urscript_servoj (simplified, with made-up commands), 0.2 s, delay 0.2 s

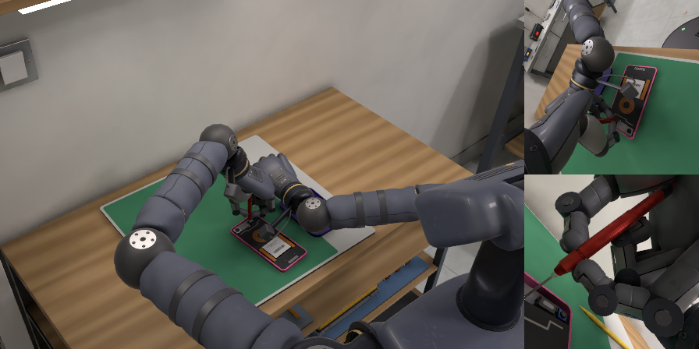R joints 69 12 -91 79 -20 -59 83, 718 36 836, 77 -5 -64, 62 31 73, 0, tips 35 65 102, 21 42 64, 5 40 64, -10 38 59, -22 38 55. L joints 90 30 -91 75 109 -72 -63, 593 109 843, 14 18 -97, 20 96 21, 0, tips 18 -36 107, 19 -57 108, 6 -45 63, -10 -43 56, -22 -42 51. Torso joints 560. Base. Camera -283 470 1796, 69 -31 -66, -39 -92 2
right: servoj([1.2095, 0.2181, -1.5944, 1.3772, -0.3430, -1.0382, 1.4511])
right: rq_move(255)
right: set_thumb([0.035, 0.065, 0.102])
right: set_index([0.021, 0.042, 0.064])
right: set_middle([0.005, 0.040, 0.064])
right: set_ring([-0.010, 0.038, 0.059])
right: set_little([-0.022, 0.038, 0.055])
left: servoj([1.5701, 0.5270, -1.5843, 1.3036, 1.9060, -1.2533, -1.0963])
left: rq_move(255)
left: set_thumb([0.018, -0.036, 0.107])
left: set_index([0.019, -0.057, 0.108])
left: set_middle([0.006, -0.045, 0.063])
left: set_ring([-0.010, -0.043, 0.056])
left: set_little([-0.022, -0.042, 0.051])
set_torso([0.560])
set_base([0.000, 0.000, 0.0000])

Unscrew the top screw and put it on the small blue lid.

right: servoj([1.2094, 0.2175, -1.5944, 1.3761, -0.3427, -1.0376, 1.4509])
right: set_thumb([0.034, 0.065, 0.102])
right: set_index([0.021, 0.042, 0.065])
right: set_little([-0.022, 0.037, 0.055])
left: servoj([1.5691, 0.5297, -1.5861, 1.3087, 1.9000, -1.2442, -1.0756])
left: set_thumb([0.019, -0.043, 0.103])
left: set_index([0.019, -0.053, 0.106])
